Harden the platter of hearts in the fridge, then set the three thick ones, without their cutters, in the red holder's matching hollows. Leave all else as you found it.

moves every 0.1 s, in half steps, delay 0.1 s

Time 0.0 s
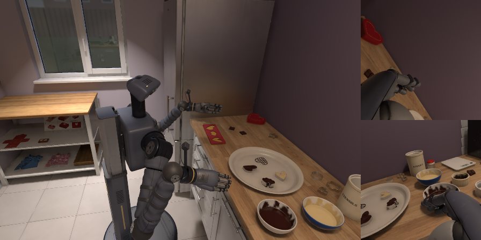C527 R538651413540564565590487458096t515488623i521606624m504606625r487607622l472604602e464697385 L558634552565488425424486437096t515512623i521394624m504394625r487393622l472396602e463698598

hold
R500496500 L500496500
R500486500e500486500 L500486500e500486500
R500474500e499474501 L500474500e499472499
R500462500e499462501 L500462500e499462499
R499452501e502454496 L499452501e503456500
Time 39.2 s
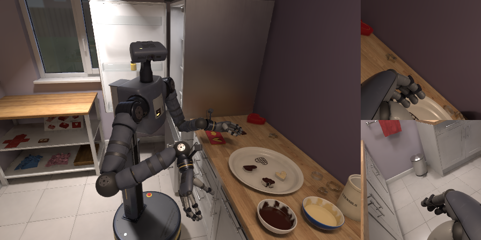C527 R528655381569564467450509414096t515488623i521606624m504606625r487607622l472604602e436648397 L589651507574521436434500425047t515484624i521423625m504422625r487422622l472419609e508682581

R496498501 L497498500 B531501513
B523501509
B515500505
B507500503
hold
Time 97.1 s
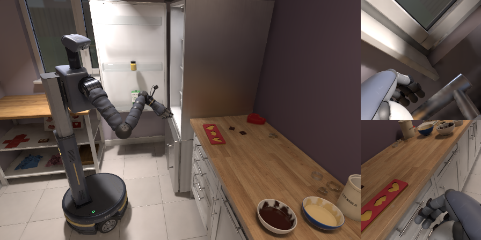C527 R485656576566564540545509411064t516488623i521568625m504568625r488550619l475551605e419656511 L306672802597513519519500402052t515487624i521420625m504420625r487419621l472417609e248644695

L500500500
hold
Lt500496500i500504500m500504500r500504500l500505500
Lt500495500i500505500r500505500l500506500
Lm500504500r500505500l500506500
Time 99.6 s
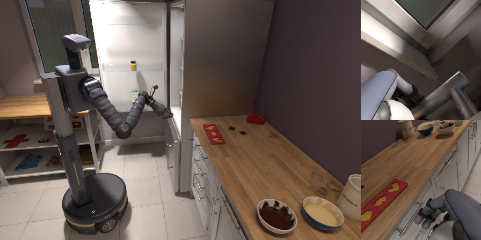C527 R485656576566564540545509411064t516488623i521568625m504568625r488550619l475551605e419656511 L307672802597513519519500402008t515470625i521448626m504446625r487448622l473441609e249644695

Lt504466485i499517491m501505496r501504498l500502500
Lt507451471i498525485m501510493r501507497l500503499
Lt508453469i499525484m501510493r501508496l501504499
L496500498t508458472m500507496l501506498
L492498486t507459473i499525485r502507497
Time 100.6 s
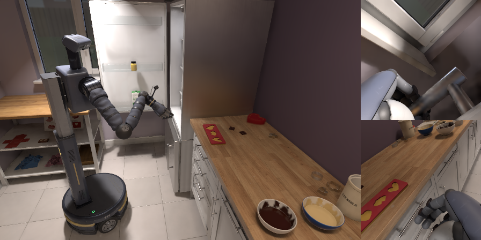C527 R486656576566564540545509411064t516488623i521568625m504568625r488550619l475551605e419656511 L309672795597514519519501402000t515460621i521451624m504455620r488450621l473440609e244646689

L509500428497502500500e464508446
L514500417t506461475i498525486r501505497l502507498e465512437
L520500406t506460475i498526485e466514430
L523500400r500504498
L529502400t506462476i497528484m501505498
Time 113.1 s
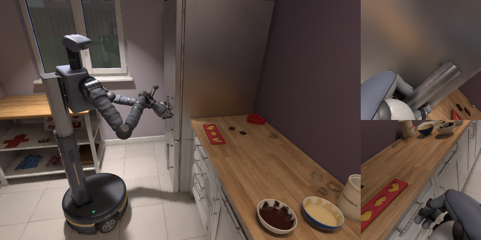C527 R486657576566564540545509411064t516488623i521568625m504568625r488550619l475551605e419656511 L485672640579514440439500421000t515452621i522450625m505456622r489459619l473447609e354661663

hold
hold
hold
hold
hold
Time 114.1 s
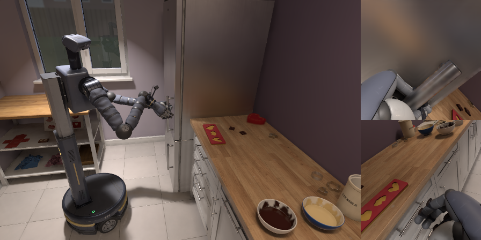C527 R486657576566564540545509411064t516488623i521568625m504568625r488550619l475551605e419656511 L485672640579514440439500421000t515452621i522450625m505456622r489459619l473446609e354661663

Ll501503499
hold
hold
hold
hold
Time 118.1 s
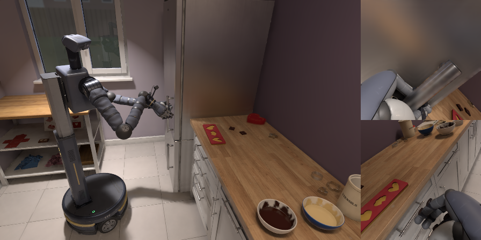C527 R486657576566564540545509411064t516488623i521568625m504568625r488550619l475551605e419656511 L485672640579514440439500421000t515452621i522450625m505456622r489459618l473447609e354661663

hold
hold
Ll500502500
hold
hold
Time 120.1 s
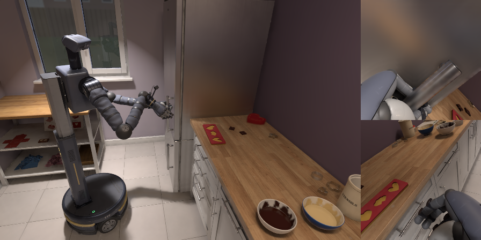C527 R486657576566564540545509411064t516488623i521568625m504568625r488550619l475551605e419656511 L485672640579514440439500421000t515452621i522451625m505456622r489459619l473447609e354661663

hold
hold
hold
hold
hold
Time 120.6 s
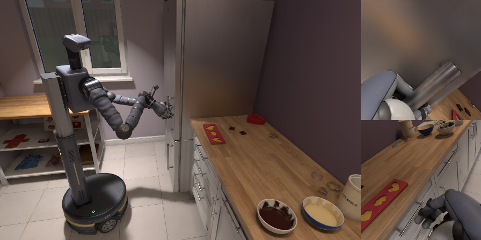C527 R486657576566564540545509411064t516488623i521568625m504568625r488550619l475551605e419656511 L485672640579514440439500421000t515452621i522451625m505456622r489459619l473447609e354661663

hold
hold
hold
hold
hold
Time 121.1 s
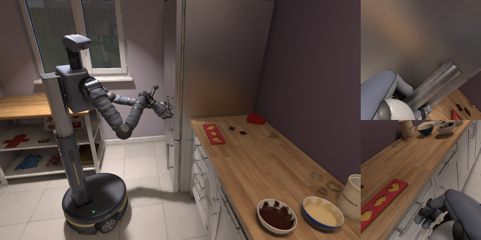C527 R486657576566564540545509411064t516488623i521568625m504568625r488550619l475551605e419656511 L485672640579514440439500421000t515452621i522451625m505456622r489459619l473447609e354661663

hold
hold
hold
hold
hold
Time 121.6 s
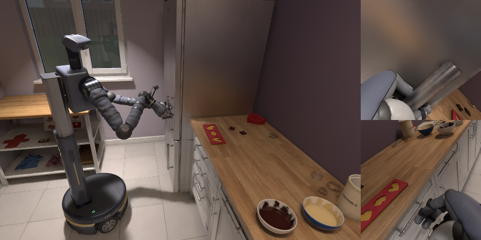C527 R486657576566564540545509411064t516488623i521568625m504568625r488550619l475551605e419656511 L485672640579514440439500421000t515452621i522451625m505456622r489459619l473447609e354661663

hold
hold
Ll502503499
hold
hold
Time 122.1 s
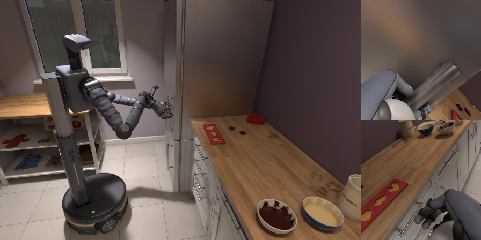C527 R486657576566564540545509411064t516488623i521568625m504568625r488550619l475551605e419656511 L485672640579514440439500421000t515452621i522451625m505456622r489459619l473447609e354661663

Ll501502499
hold
hold
hold
hold
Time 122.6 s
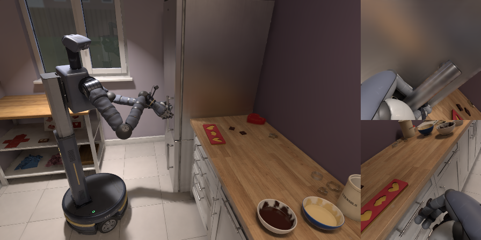C527 R486657576566564540545509411064t516488623i521568625m504568625r488550619l475551605e419656511 L485672640579514440439500421000t515452621i522451625m505456622r489459619l473447609e354661663

hold
hold
hold
Ll500502499
hold
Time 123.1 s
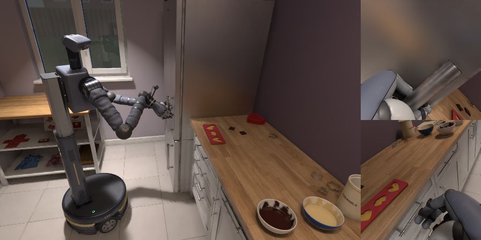C527 R486657576566564540545509411064t516488623i521568625m504568625r488550619l475551605e419656511 L485672640579514440439500421000t515452621i522451625m505456622r489459619l473447609e354661663

hold
hold
hold
hold
hold
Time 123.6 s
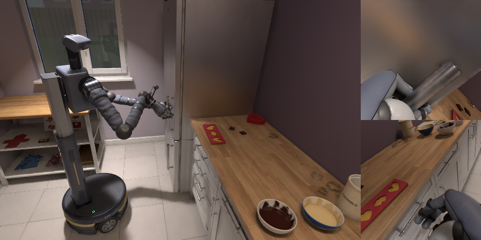C527 R486657576566564540545509411064t516488623i521568625m504568625r488550619l475551605e419656511 L485672640579514440439500421000t515452621i522451625m505456622r489459619l473448608e354661663

hold
Ll500501500
hold
hold
hold
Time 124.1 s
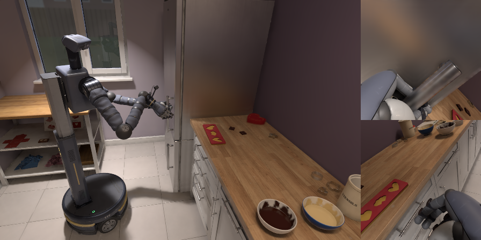C527 R486657576566564540545509411064t516488623i521568625m504568625r488550619l475551605e419656511 L485672640579514440439500421000t515452621i522451625m505456622r489459619l473447609e354661663

Ll501502499
hold
hold
Ll500501500
hold
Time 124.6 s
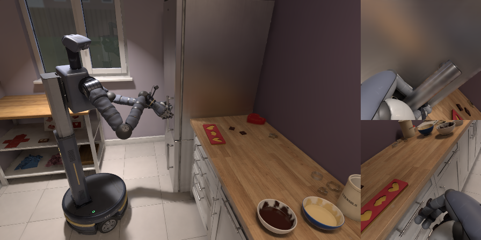C527 R486657576566564540545509411064t516488623i521568625m504568625r488550619l475551605e419656511 L485672640579514440439500421000t515452621i522451625m505456622r489459619l473447608e354661663

hold
hold
Ll500502499
hold
hold
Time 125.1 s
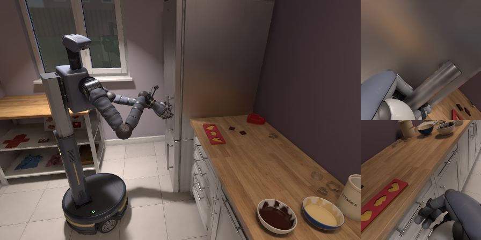C527 R486657576566564540545509411064t516488623i521568625m504568625r488550619l475551605e419656511 L485672640579514440439500421000t515452621i522451625m505456622r489459619l473447609e354661663

Ll500501500
hold
hold
Ll500502500
hold
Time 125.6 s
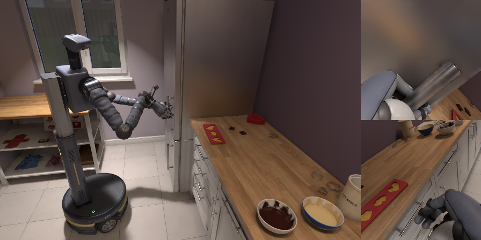C527 R486657576566564540545509411064t516488623i521568625m504568625r488550619l475551605e419656511 L485672640579514440439500421000t515452621i522451625m505456622r489459619l473447609e354661663

hold
Ll501503499
hold
hold
hold
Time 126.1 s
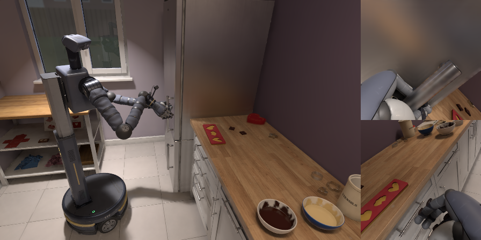C527 R486657576566564540545509411064t516488623i521568625m504568625r488550619l475551605e419656511 L485672640579514440439500421000t515452621i522451625m505456622r489459619l473447609e354661663

hold
hold
hold
hold
hold
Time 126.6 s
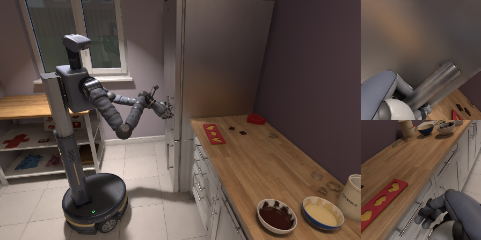C527 R486657576566564540545509411064t516488623i521568625m504568625r488550619l475551605e419656511 L485672640579514440439500421000t515452621i522451625m505456622r489459619l473447609e354661663

hold
hold
Ll501503499
hold
hold
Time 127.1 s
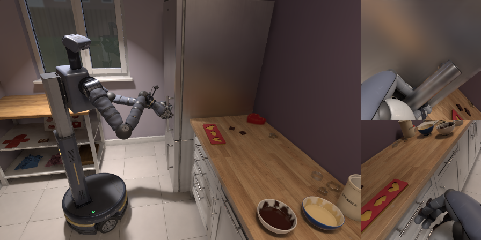C527 R486657576566564540545509411064t516488623i521568625m504568625r488550619l475551605e419656511 L485672640579514440439500421000t515452621i522451625m505456622r489459619l473447609e354661663

hold
hold
hold
hold
hold
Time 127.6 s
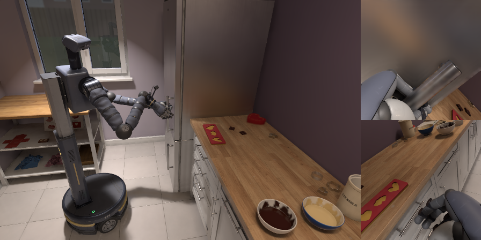C527 R486657576566564540545509411064t516488623i521568625m504568625r488550619l475551605e419656511 L485672640579514440439500421000t515452621i522451625m505456622r489459619l473447609e354661663

hold
hold
hold
hold
Lt509461469
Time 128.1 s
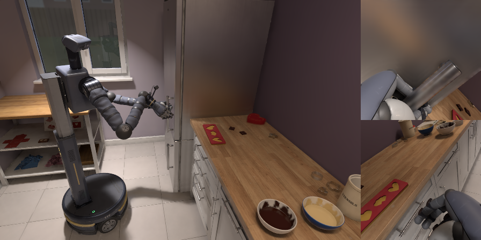C527 R486657576566564540545509411064t516488623i521568625m504568625r488550619l475551605e419656511 L485672640579514440439500421000t515452621i522451625m505456622r489459619l473447609e354661663

hold
hold
hold
hold
hold
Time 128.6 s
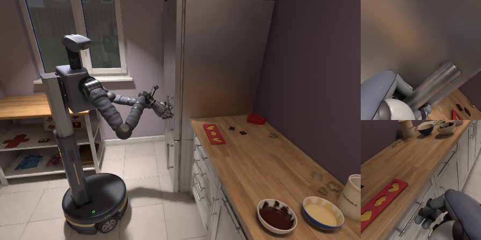C527 R486657576566564540545509411064t516488623i521568625m504568625r488550619l475551605e419656511 L485672640579514440439500421000t515452621i522451625m505456622r489459619l473447609e354661663

hold
hold
hold
hold
hold
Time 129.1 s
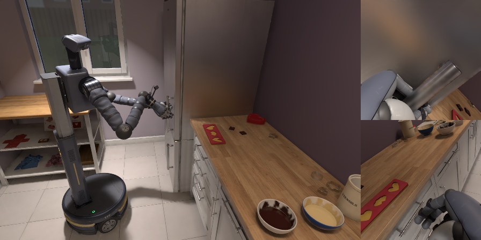C527 R486657576566564540545509411064t516488623i521568625m504568625r488550619l475551605e419656511 L485672640579514440439500421000t515452621i522451625m505456622r489459619l473447609e354661663

hold
hold
hold
hold
hold
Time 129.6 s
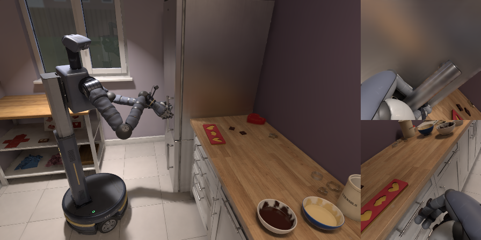C527 R486657576566564540545509411064t516488623i521568625m504568625r488550619l475551605e419656511 L485672640579514440439500421000t515452621i522451625m505456622r489459619l473447609e354661663

hold
hold
hold
hold
hold
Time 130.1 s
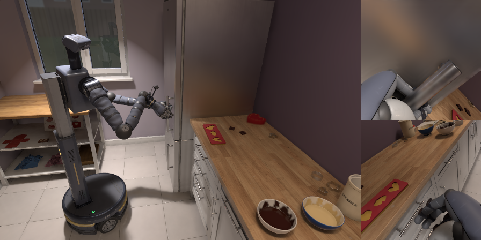C527 R486657576566564540545509411064t516488623i521568625m504568625r488550619l475551605e419656511 L485672640579514440439500421000t515452621i522451625m505456622r489459619l473447609e354661663

hold
hold
hold
hold
hold
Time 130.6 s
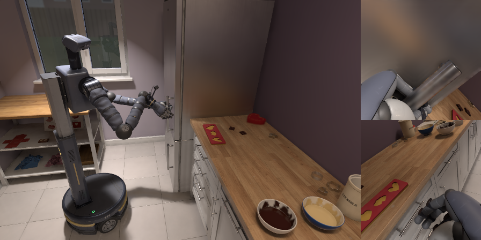C527 R486657576566564540545509411064t516488623i521568625m504568625r488550619l475551605e419656511 L485672640579514440439500421000t515452621i522451625m505456622r489459619l473447609e354661663

hold
hold
hold
hold
hold
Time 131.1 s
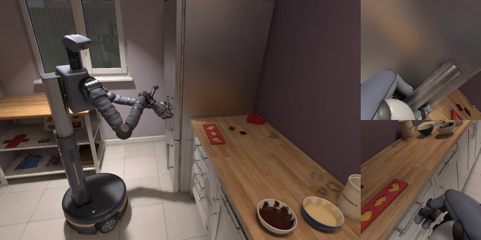C527 R486657576566564540545509411064t516488623i521568625m504568625r488550619l475551605e419656511 L485672640579514440439500421000t515452621i522451625m505456622r489459619l473447609e354661663

hold
hold
hold
hold
hold
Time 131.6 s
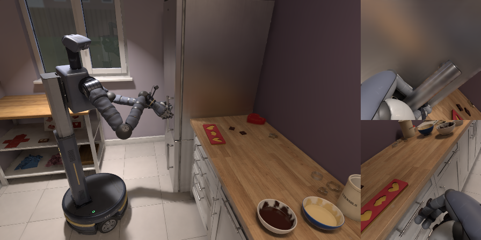C527 R486657576566564540545509411064t516488623i521568625m504568625r488550619l475551605e419656511 L485672640579514440439500421000t515452621i522451625m505456622r489459619l473447609e354661663

hold
hold
Ll502503499
hold
Ll501503499
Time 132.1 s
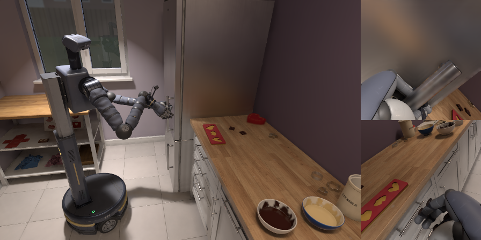C527 R486657576566564540545509411064t516488623i521568625m504568625r488550619l475551605e419656511 L485672640579514440439500421000t515452621i522451625m505456622r489459619l473447609e354661663

Ll501502499
hold
hold
hold
hold
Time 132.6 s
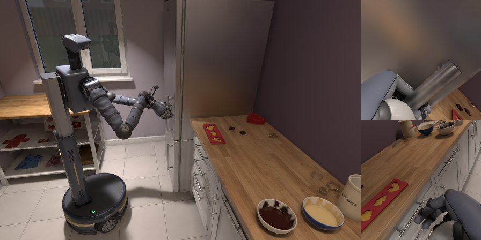C527 R486657576566564540545509411064t516488623i521568625m504568625r488550619l475551605e419656511 L485672640579514440439500421000t515452621i522451625m505456622r489459619l473447608e354661663

Ll500501500
hold
hold
Ll501503499
hold
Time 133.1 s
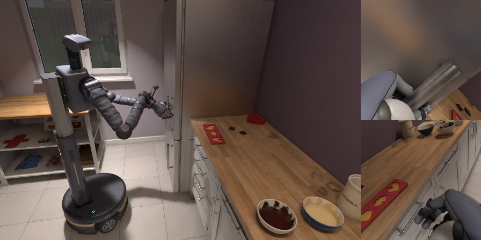C527 R486657576566564540545509411064t516488623i521568625m504568625r488550619l475551605e419656511 L485672640579514440439500421000t515452621i522451625m505456622r489459619l473447609e354661663

hold
hold
hold
hold
hold
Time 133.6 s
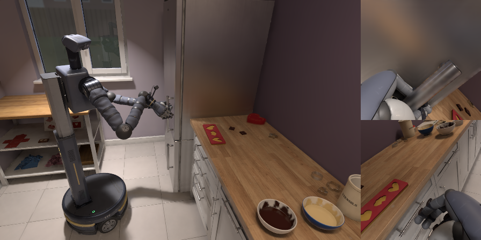C527 R486657576566564540545509411064t516488623i521568625m504568625r488550619l475551605e419656511 L485672640579514440439500421000t515452621i522451625m505456622r489459619l473447609e354661663

hold
hold
hold
hold
hold
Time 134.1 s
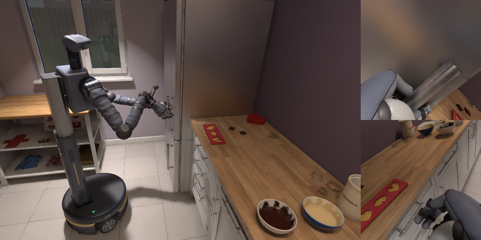C527 R486657576566564540545509411064t516488623i521568625m504568625r488550619l475551605e419656511 L485672640579514440439500421000t515452621i522451625m505456622r489459619l473447609e354661663

hold
hold
hold
hold
hold
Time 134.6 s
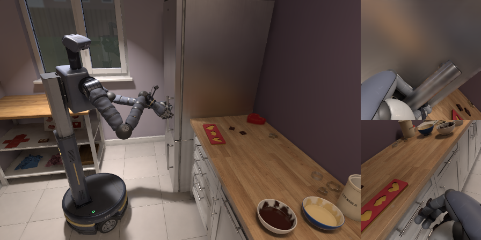C527 R486657576566564540545509411064t516488623i521568625m504568625r488550619l475551605e419656511 L485672640579514440439500421000t515452621i522451625m505456622r489459619l473447609e354661663

hold
hold
hold
hold
Ll500502499
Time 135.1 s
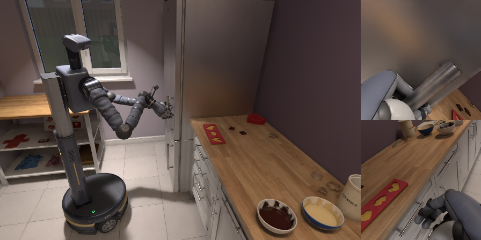C527 R486657576566564540545509411064t516488623i521568625m504568625r488550619l475551605e419656511 L485672640579514440439500421000t515452621i522451625m505456622r489459619l473447609e354661663

hold
hold
hold
hold
hold
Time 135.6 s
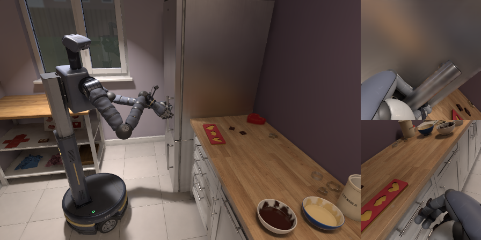C527 R486657576566564540545509411064t516488623i521568625m504568625r488550619l475551605e419656511 L485672640579514440439500421000t515452621i522451625m505456622r489459619l473448608e354661663

hold
hold
hold
hold
hold
